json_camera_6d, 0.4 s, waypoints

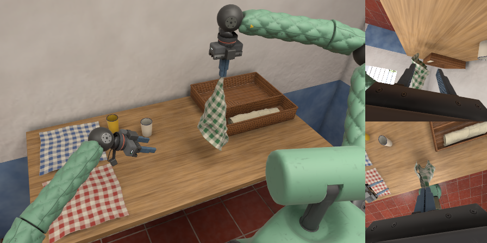R 152 -183 1134, -3 78 62, 94 -19 28, 1. L -132 94 1192, 74 15 66, -48 -56 67, 53. Base. Camera 1019, 4 -78 -63
{"right": {"position": [0.152, -0.183, 1.134], "rotation": [-0.338, -0.596, 0.728, 0.941, -0.187, 0.283], "gripper": 0.001}, "left": {"position": [-0.132, 0.094, 1.192], "rotation": [-0.468, 0.813, 0.346, -0.485, -0.563, 0.669], "gripper": 0.053}, "base": [0.000, 0.000, 0.000]}

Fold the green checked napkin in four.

{"right": {"position": [0.151, -0.183, 1.134], "rotation": [-0.588, -0.522, 0.618, 0.808, -0.346, 0.476], "gripper": 0.002}, "left": {"position": [-0.132, 0.094, 1.192], "rotation": [-0.468, 0.814, 0.344, -0.484, -0.562, 0.670], "gripper": 0.053}, "base": [0.000, 0.000, 0.000]}
